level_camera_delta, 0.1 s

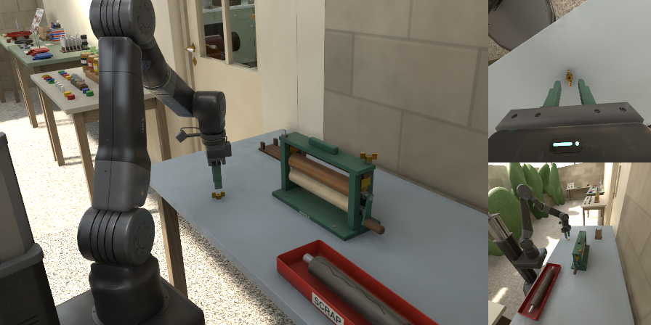R -108 565 1187, 0 100 0, -16 0 99, 34. Base. Camera 619, -2 40 92, 100 6 0

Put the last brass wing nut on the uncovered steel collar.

R501521500500497500500
